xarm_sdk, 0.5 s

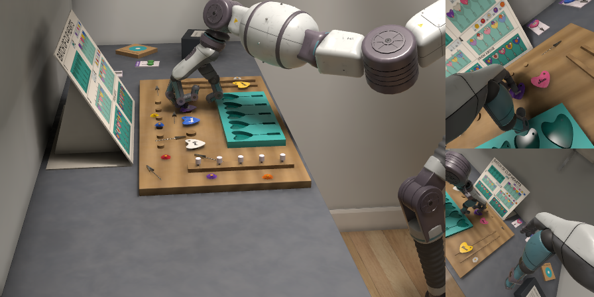R 537 -546 283, 0 0 -100, 100 0 0, 119, tips 21 -14 152, 30 130 154, 6 130 155. L 748 -264 32, -19 8 -98, -91 37 20, 28, tips 24 -24 133, 25 -92 135, 8 -55 93. Camera 1542 1374 696, -43 -81 -40, -88 47 0
right.set_servo_cartesian([536.9, -546.4, 283.3, 180.0, 0.0, 90.0])
right.set_gripper_position(850)
right.move_thumb(21.3, -13.5, 151.9)
right.move_index(30.0, 129.6, 153.6)
right.move_middle(5.7, 130.2, 154.5)
left.set_servo_cartesian([748.4, -263.5, 31.9, 168.2, 0.0, -112.3])
left.set_gripper_position(203)
left.move_thumb(23.8, -24.2, 133.2)
left.move_index(24.5, -91.6, 134.8)
left.move_middle(8.3, -54.6, 93.2)

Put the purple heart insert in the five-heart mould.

right.set_servo_cartesian([537.4, -546.6, 283.0, 180.0, 0.0, 90.0])
left.set_servo_cartesian([762.7, -271.3, 39.6, 175.2, 0.0, -112.2])
left.set_gripper_position(215)
left.move_thumb(24.0, -24.5, 133.3)
left.move_index(23.6, -94.9, 135.8)
left.move_middle(8.2, -54.0, 93.4)
